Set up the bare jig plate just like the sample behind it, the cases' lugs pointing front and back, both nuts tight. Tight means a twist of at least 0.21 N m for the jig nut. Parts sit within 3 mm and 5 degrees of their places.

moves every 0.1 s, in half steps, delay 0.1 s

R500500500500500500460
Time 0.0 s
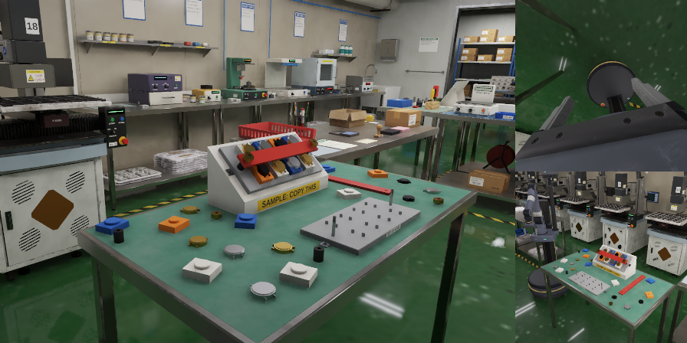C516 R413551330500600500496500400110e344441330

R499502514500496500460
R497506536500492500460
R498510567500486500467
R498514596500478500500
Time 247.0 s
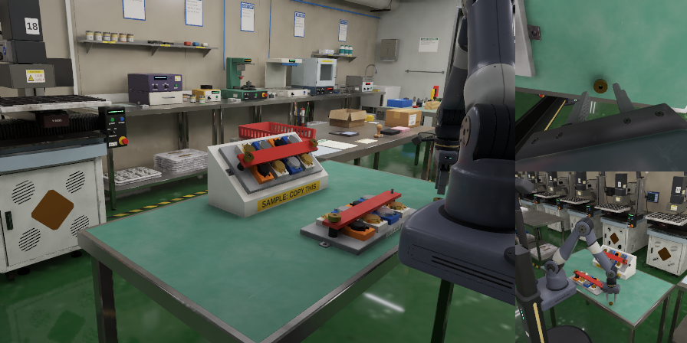C516 R636593535500600500530500595045e626461493

hold
hold
R500502498
R500516498
R500532498502500500500
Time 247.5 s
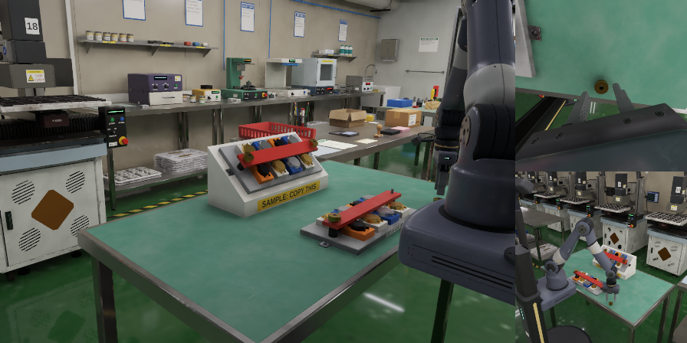C516 R636594535500600500530500595045e626461493

R500538500
R500534498
R500520500
R500508500
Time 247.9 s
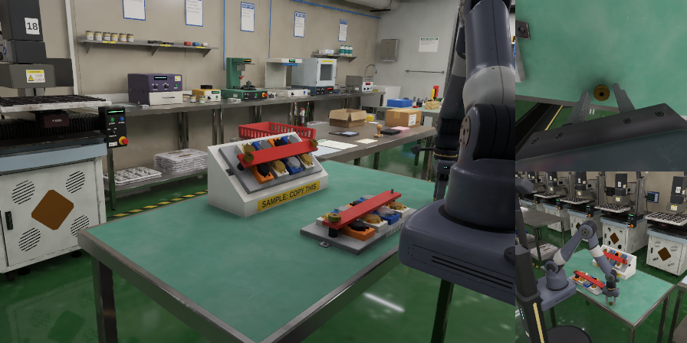C516 R636602535500600500530500595045e628466499

hold
R500498498500500500472
hold
hold
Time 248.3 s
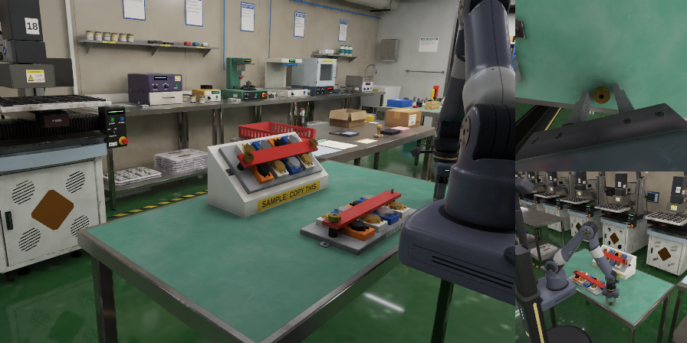C516 R636602535500600501530500595039e628466499

R498500500
hold
hold
hold
R500482498500492500500
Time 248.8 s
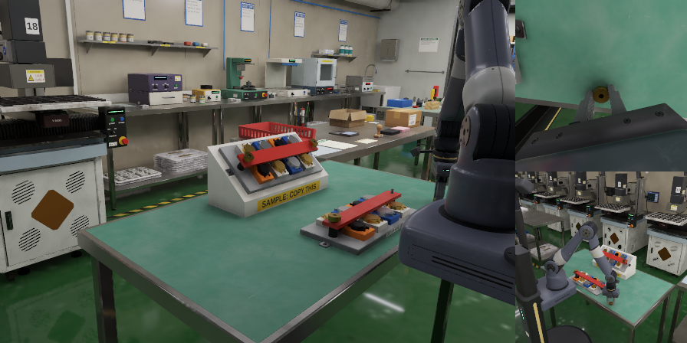C516 R636602535500600501530500595028e628466499

R499462498500480498500
R495444497500464498500
R489434495500448500500
R481430493500440500500
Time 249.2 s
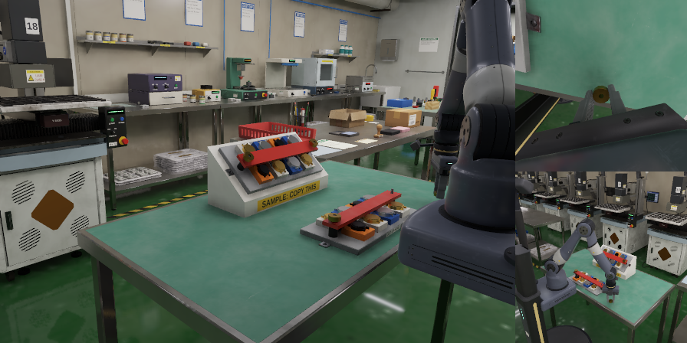C516 R635595534500600501516499599028e626462494

R472434489500438500500
R461440484500438500500
R451450480500438500500
R442464478500440500500
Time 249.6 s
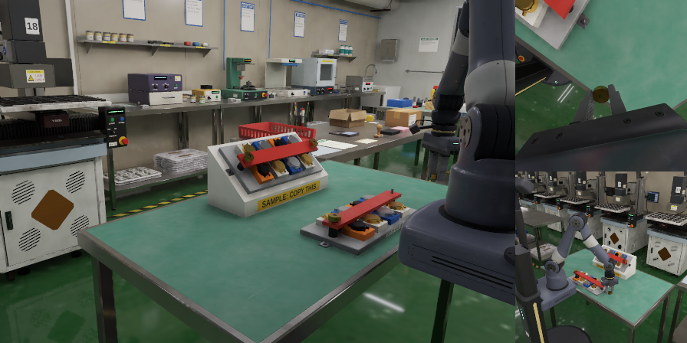C516 R629581532500600501470499595028e621453482

R434476474498438500500
R432486474498438500500
R432494474500438502500
R432500474500440502500
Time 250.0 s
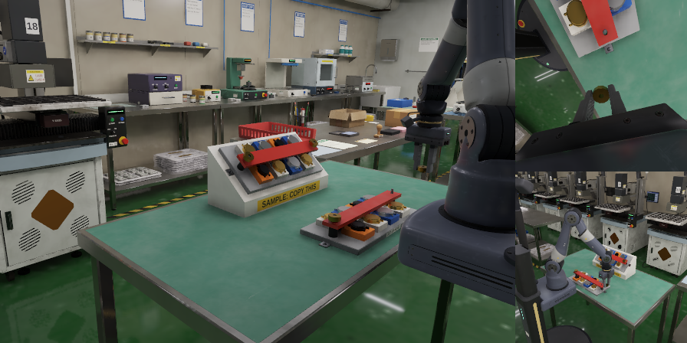C516 R616575527501600501430500571028e614448475

R430502475500438502500
R432506474500440500500
R438512477500444500500
R455518483500454502500
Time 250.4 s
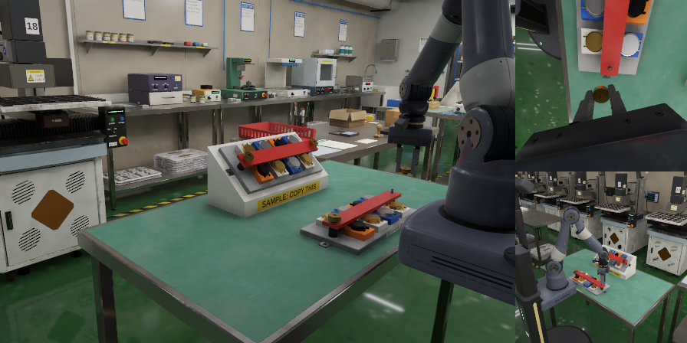C516 R599576520501600501404500528028e606447472

R472522489500466502500
R487524495500482502500
R497524497
R500518498
